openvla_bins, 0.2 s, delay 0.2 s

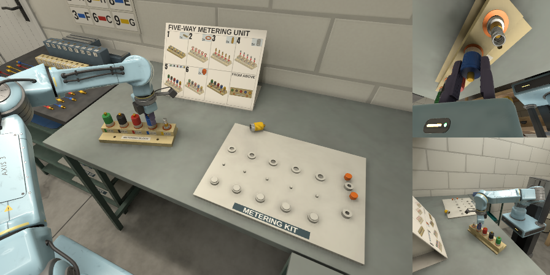R -190 -58 817, 5 71 71, 65 51 -56, 28. Base. Camera 599, -5 -71 -70

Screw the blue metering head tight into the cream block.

128 128 128 128 129 129 65 128 128 128
